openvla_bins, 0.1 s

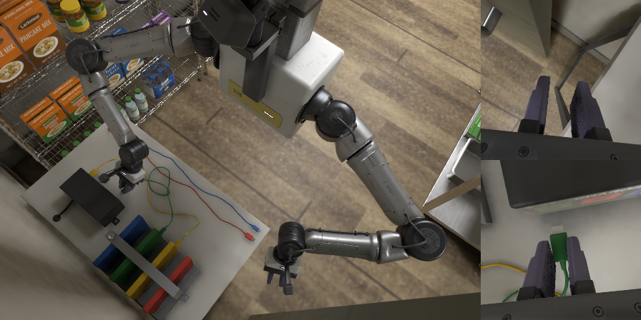R -413 95 1252, -35 70 63, -78 -58 21, 17. L 107 354 1036, -18 80 58, -97 -25 3, 26. Base. Camera 1267, 7 -42 -91

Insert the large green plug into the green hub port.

126 130 127 128 128 128 0 128 128 128 128 128 128 70 128 128 128
